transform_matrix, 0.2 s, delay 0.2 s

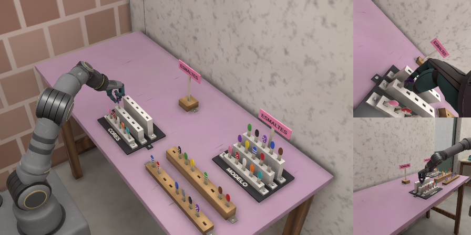R 498 270 106, 9 0 -100, 99 -8 9, 0, tips 13 29 104, 14 46 106, 6 38 54. Base. Camera -12 -828 1046, 44 61 -66, 81 -58 0
matrix: 0.082 0.993 0.088 0.498 0.997 -0.083 0.005 0.270 0.012 0.087 -0.996 0.106; gripper: 0.000; thumb: 0.013 0.029 0.104; index: 0.014 0.046 0.106; middle: 0.006 0.038 0.054
base: 0.000 0.000 0.000

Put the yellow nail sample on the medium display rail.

matrix: 0.082 0.993 0.088 0.493 0.997 -0.083 0.005 0.265 0.012 0.087 -0.996 0.132; gripper: 0.008; thumb: 0.013 0.025 0.104; index: 0.012 0.054 0.106; middle: 0.006 0.038 0.058
